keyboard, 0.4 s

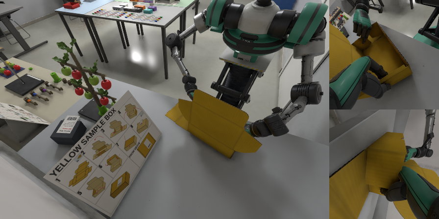R 110 666 508, -45 51 -73, 83 -7 -55, 0, tips 13 45 123, 16 56 125, 7 45 63, -10 43 56, -22 42 51. L 312 667 378, 12 99 -7, 74 -13 -66, 3, tips 15 -28 124, 22 -46 123, 5 -46 122, -10 -43 56, -22 -42 51. Base. Camera 1497, -5 75 66, 100 6 0

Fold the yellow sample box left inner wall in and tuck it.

R> a10 r1 w1 q7 L> d3 w26 q7 x3 index 0 -1 0 middle 0 -1 1
